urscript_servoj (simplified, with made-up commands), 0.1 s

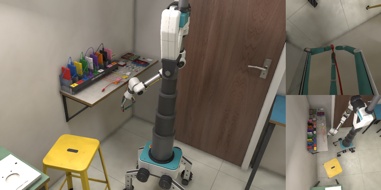R joints -4 19 -41 73 -8 -46 31, 407 -215 575, 35 -7 -93, 89 33 31, 17, tips 0 -15 200, 13 7 200, -13 8 199. Torso joints 522. Base. Camera -278 1327 1737, 27 -81 -52, -94 -34 4
servoj([-0.0641, 0.3378, -0.7153, 1.2750, -0.1398, -0.7971, 0.5450])
rq_move(230)
set_thumb([0.000, -0.015, 0.200])
set_index([0.013, 0.007, 0.200])
set_middle([-0.013, 0.008, 0.199])
set_torso([0.522])
set_base([0.000, 0.000, 0.0000])

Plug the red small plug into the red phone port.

servoj([-0.0639, 0.3366, -0.7157, 1.2718, -0.1397, -0.7951, 0.5450])
rq_move(232)
set_thumb([0.000, -0.013, 0.200])
set_index([0.012, 0.007, 0.200])
set_middle([-0.012, 0.007, 0.199])
